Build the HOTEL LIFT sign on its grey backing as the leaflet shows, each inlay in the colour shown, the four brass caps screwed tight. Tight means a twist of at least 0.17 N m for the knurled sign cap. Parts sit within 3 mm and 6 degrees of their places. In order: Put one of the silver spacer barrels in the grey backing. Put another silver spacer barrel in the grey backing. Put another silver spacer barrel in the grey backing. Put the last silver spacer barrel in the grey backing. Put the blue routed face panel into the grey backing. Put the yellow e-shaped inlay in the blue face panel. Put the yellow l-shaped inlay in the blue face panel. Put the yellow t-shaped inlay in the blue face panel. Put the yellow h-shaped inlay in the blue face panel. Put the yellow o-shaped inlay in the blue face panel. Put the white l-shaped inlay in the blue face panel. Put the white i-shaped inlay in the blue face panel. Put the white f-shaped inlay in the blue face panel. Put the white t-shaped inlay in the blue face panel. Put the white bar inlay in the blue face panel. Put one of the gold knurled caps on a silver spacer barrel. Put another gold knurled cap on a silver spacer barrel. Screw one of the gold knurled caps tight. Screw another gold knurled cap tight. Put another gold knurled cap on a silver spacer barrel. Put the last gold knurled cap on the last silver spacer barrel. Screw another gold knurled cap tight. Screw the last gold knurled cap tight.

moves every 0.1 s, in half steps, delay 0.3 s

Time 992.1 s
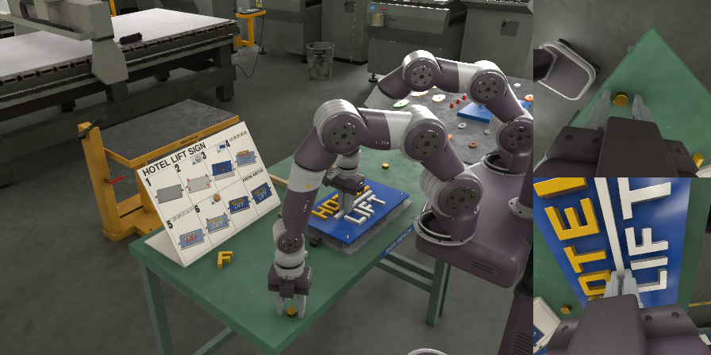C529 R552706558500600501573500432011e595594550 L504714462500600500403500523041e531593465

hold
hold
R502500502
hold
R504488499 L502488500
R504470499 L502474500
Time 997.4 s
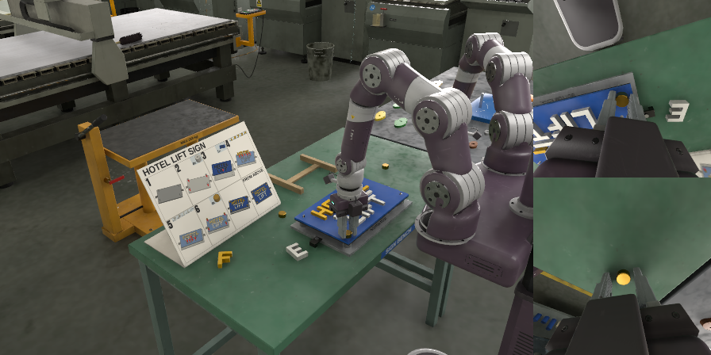C529 R654715633500600500496500600041e655596602 L548703526500600500407500464024e561580509

hold
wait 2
R500494498
R500480498
R497460496
R495430493500494500500
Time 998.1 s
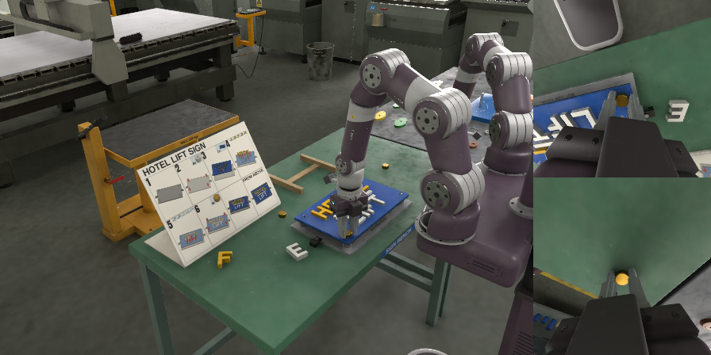C529 R654715633500600500496500600024e655595602 L548703526500600500407500464024e561580509

R487410484500482500500
R459432455498452500500
R430462430498422498500
R416484418500406498500
R415494414498402500500
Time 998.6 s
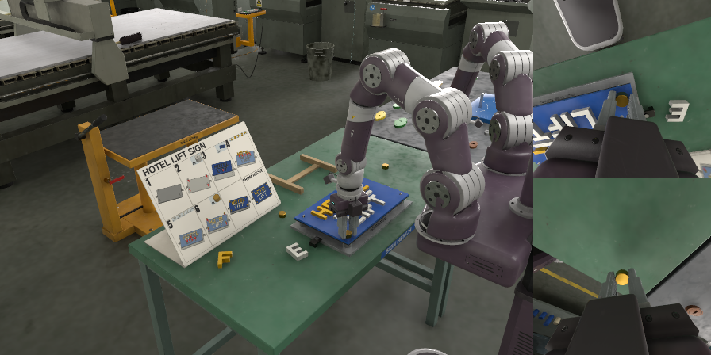C529 R651699631500600501485499599024e653582592 L548703526500600500407500464024e561580509

R412496411496400503500
R414496410496400503500
R414496412498402502500
R414496412498402500500
R417496414498402500500
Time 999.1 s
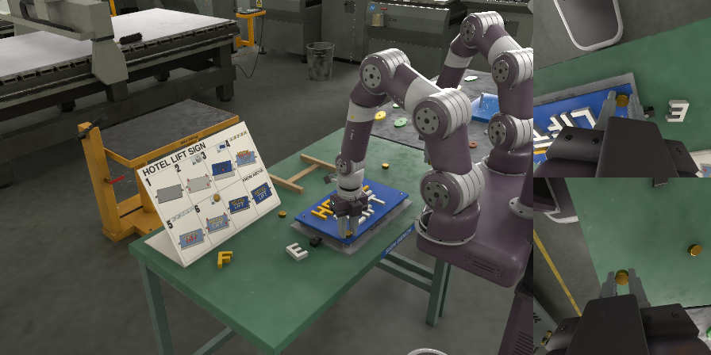C529 R629696609501600501414500550024e639576579 L548703526500600500407500464024e562580509

R421496417496408503500
R432498429496422503500
R447498445498440502500
R464498462498458502500
R480498477498474500500
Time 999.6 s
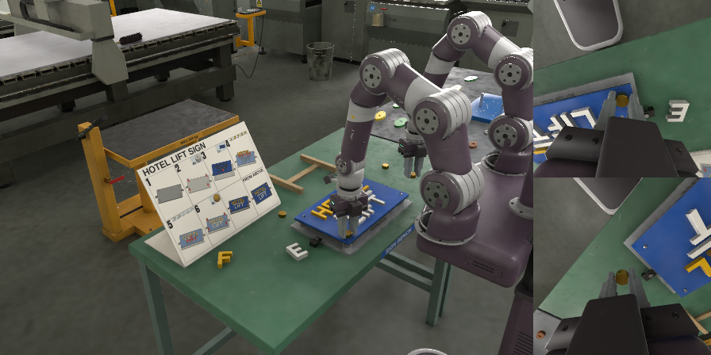C529 R607695587501600501406501465024e626574566 L548703526500600500407500464024e562580509

R490498488498488500500
hold
hold
hold
R500516498
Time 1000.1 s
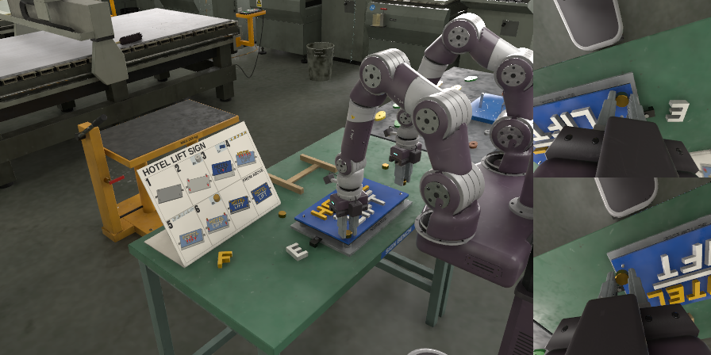C529 R600695580500600500420500440024e623574563 L548703526500600500407500464024e562580509

R500532500
R500536500
R500530498
R500522498
R502516498
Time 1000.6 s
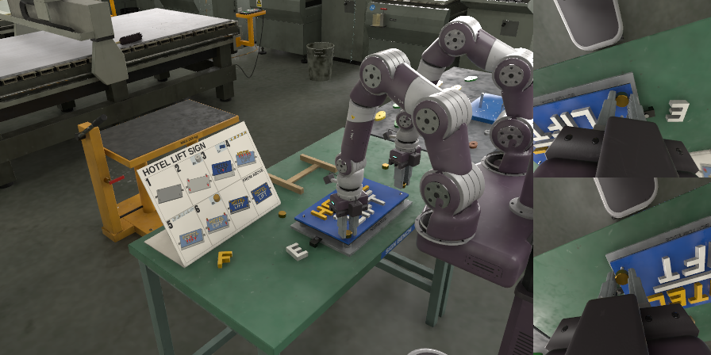C529 R600700580500600499420500440024e620578566 L548703526500600500407500464024e562580509

R502508498
R500504498
hold
hold
R500504498500548500500 L500502498500550500500
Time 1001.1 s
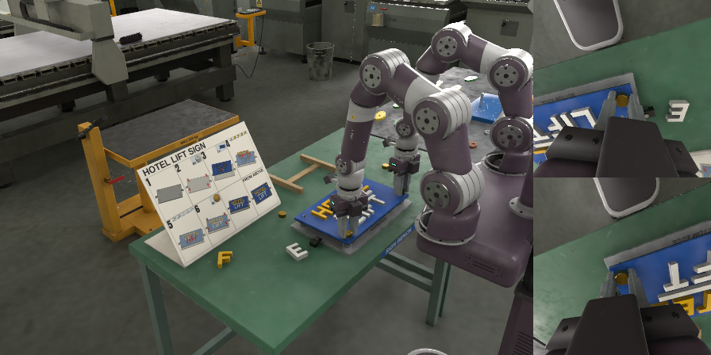C529 R600704580500600500420500440024e618581567 L548703526500600500407500464024e561580509

R500504498500598500500 L500502498500598500500
R500504498500614500500 L500502498500614500500
R500504500500614500500 L500502498500616500500
R500504500500618500500 L500502498500618500500
R500504498500618500500 L500502498500618500500
R500504498500616500500 L500502498500616498500
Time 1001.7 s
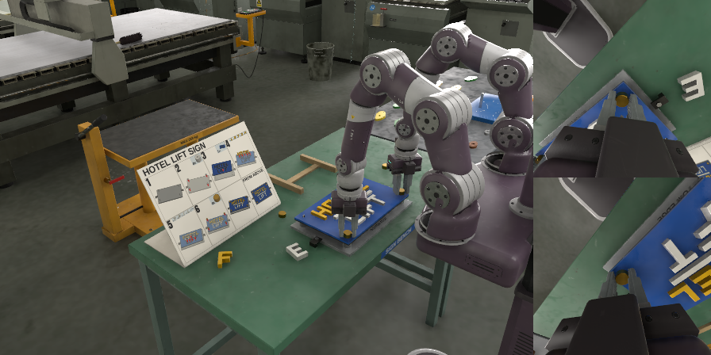C529 R600704580500600500400500503024e618581567 L548703526500600500405500531024e562580509

R500504498500616500500 L500502498500616498500
R500504498500616500500 L500502498500616500500
R500504498500616502500 L500502498500616500500
R500504498500618502500 L500502498500618500500
R500504498498616500500 L500502498500616500500
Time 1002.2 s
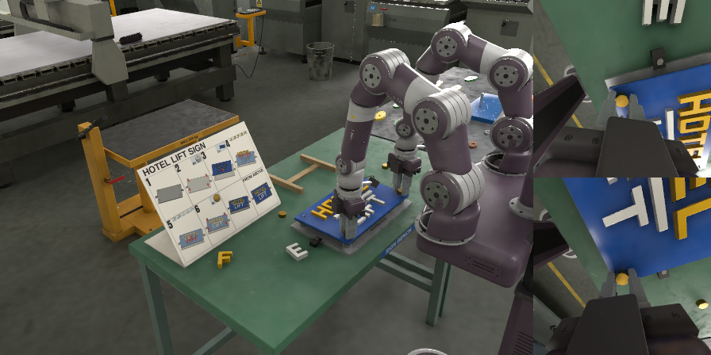C529 R600704580500600500458500591024e618581567 L548703526500600500485500599024e562580509

R500504498498618500500 L500502498500618498500
R500504498500616500500 L500502498500618498500
R500504498500616500500 L500502498500618500500
R500504498500618502500 L500502498500618500500
R500504498500618502500 L500502498500616500500
